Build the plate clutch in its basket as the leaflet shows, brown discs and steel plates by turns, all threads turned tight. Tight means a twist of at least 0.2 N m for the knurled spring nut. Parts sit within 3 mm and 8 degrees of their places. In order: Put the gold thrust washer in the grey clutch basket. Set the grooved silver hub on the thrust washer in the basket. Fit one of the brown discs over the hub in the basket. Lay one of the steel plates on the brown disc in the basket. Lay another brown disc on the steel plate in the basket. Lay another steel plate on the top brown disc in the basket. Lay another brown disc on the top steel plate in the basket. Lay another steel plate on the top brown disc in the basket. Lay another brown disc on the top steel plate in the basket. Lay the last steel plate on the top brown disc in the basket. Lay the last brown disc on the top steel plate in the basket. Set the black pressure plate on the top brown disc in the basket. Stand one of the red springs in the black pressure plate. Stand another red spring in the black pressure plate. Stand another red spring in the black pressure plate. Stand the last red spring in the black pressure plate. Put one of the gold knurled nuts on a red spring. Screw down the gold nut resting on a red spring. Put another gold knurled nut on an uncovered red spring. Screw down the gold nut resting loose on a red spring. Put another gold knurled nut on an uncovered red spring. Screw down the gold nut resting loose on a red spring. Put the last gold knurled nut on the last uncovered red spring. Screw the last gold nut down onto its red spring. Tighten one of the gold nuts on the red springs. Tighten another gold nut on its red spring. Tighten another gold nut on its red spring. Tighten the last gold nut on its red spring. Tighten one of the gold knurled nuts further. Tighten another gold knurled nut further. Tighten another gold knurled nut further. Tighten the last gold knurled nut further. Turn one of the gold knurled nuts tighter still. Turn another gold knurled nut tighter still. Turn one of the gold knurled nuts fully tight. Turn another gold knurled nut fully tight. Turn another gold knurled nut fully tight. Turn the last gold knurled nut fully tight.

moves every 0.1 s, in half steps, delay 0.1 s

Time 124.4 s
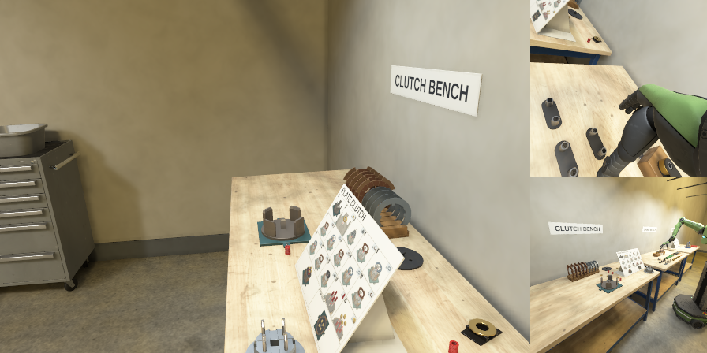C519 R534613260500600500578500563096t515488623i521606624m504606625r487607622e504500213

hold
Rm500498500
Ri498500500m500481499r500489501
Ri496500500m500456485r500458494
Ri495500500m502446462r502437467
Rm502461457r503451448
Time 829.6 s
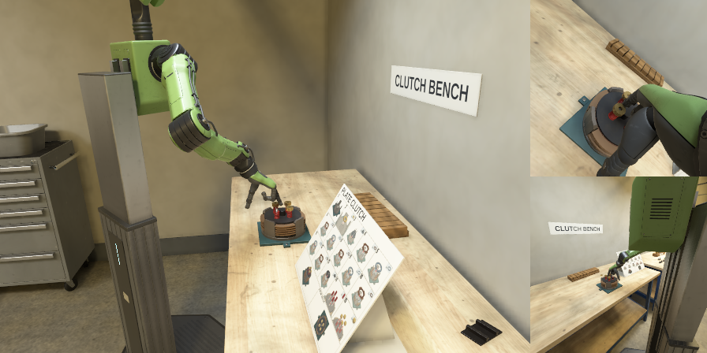C519 R492635566491600498597509523074t515488623i517612621m506543575r490540566e448552499

R481500493499502502500i496489504
R482498495501500502500i499487504
R482498503501496502500i501488505
R484498509501494502500i503493503
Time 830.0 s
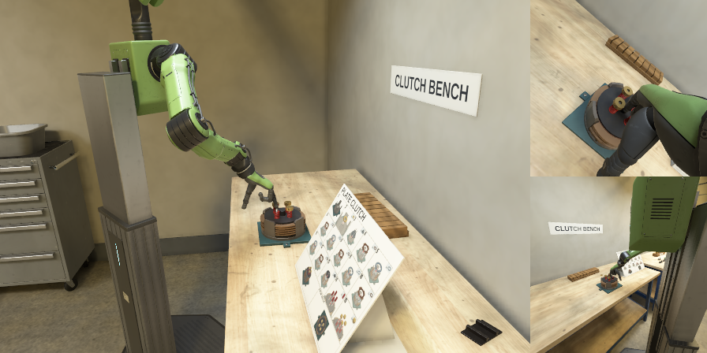C519 R489635564490599498597511522069t515488623i511602624m506543575r490540566e447550498

R487500512500494500500i503498501
R490500514i504501500
R493498512502496499500i506501500
Ri506503500
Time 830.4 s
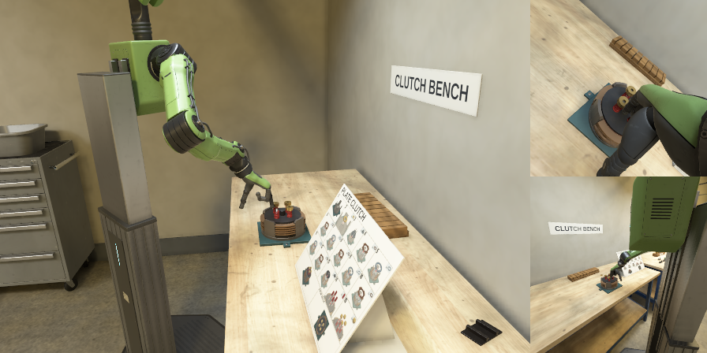C519 R487635566489599497597511523068t515488623i511599625m506543575r490540566e444552498

Ri507504500
Ri508505499
Ri509505499
Ri510505499
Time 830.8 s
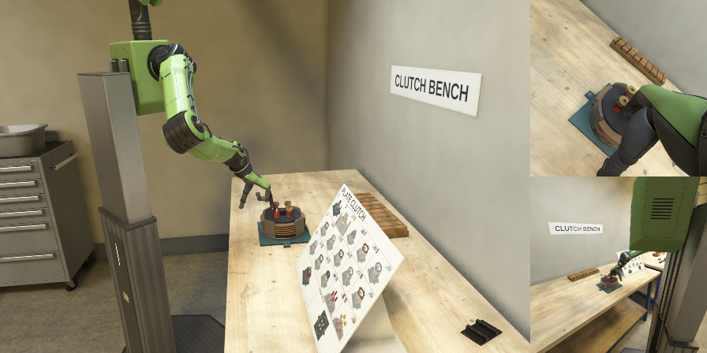C519 R487635566489599497597511524068t515488623i511600624m506543575r490540566e444552499

Ri510504500
R498500513502494499500i511502501
R496500520502492499500i511501501
R497500524504490499500i511502501
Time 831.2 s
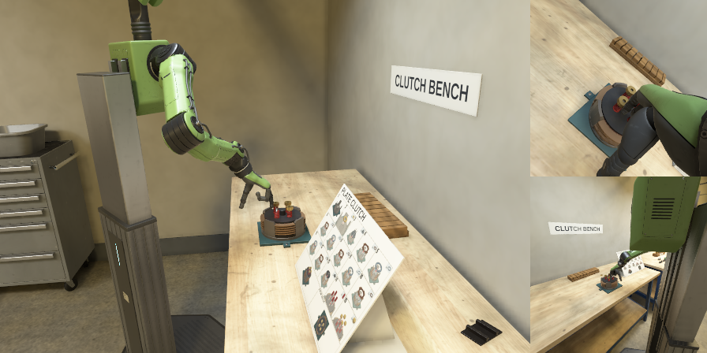C519 R487635566490599497597511524067t515488623i513597625m506543575r490540566e444553499

R499502519502490499500i507504499
R502498512501494498500i500503499
R498488513i494505499
R503478511501502498500i493506499
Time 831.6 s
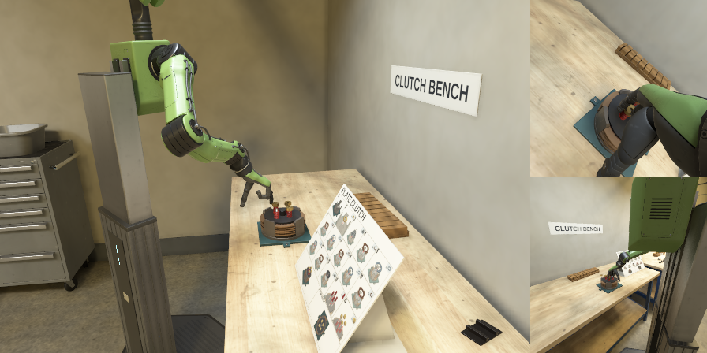C519 R487635571491600498595509529069t515488623i523601625m506543575r490540566e442555500

R519474509501506496500i494503499
R543480504500508494500
R565490499502510491500
R566498497501508489500
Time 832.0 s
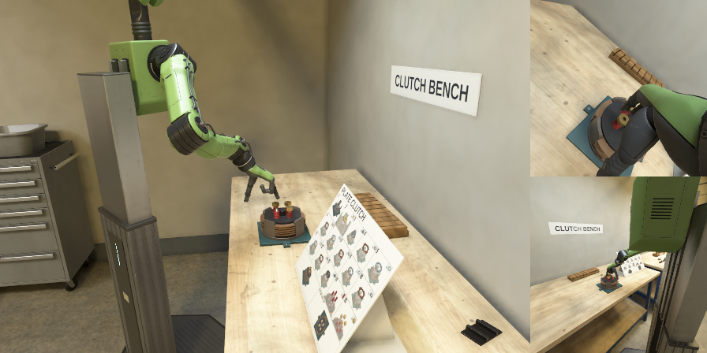C519 R493630572495600499597505525071t515488623i515605624m506543575r490540566e447554500

R554498498502506491500
R534496500500504494500
R515496502
hold
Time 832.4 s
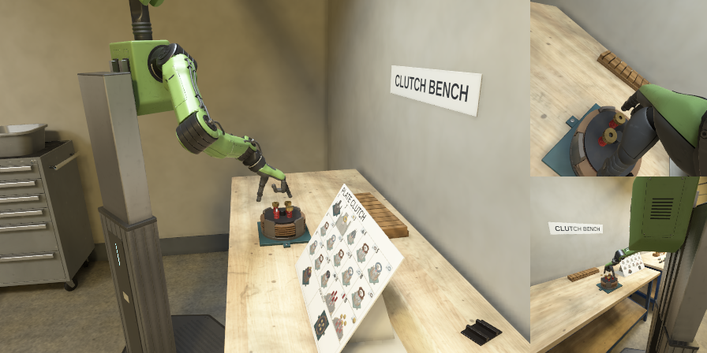C519 R503630571500600500598500521071t515488623i515605624m506543575r490540566e452554502

hold
hold
hold
hold
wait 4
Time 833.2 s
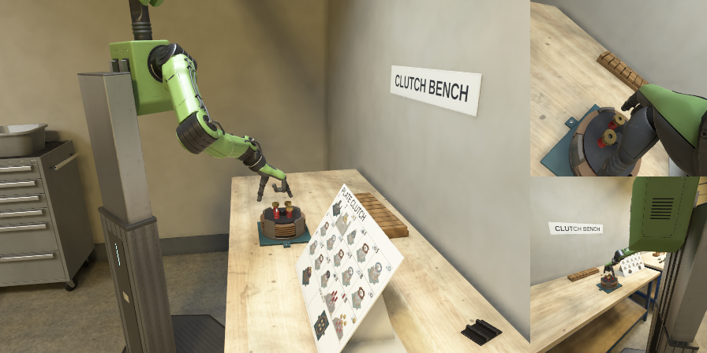C519 R503630571500600500598500521071t515488623i515605624m506543575r490540566e452554502

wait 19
R523494501499512496500t500506502i500498501
R550486500498524492500t500516501i500490501
R577478498499538490500i500489501
R594476494498546488500t500510499i500487500
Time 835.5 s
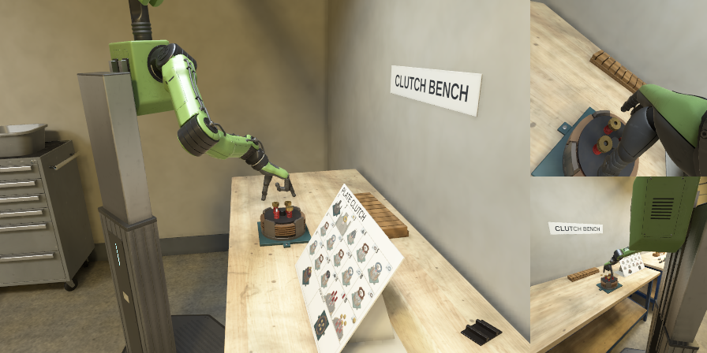C519 R508628571503600499599498513062t515495625i515601625m506543575r490540566e453556504

R605484489498550488500t500510500i500487500
R609498482498552492500t500515500i500487500
R607514474499550496500i500487500
R603526469500544500500t500503500i500497500m500500499
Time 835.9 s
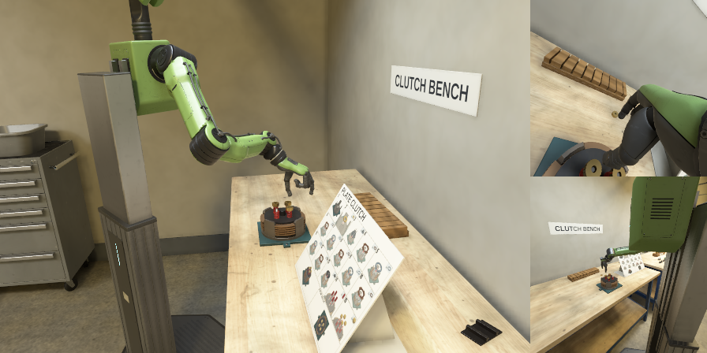C519 R528626569509600496597491478037t515512625i515583625m506543575r490540566e459567515

R602536463502542501500t500506499i500493499m500500497r500500498
R599544460503540503500t500502500i500497500m500501500r500500501
R594548457504540505500t500499500i500499500m500500501r500500501
R587548455506540507500t500503500i500496500m500500501r500500501
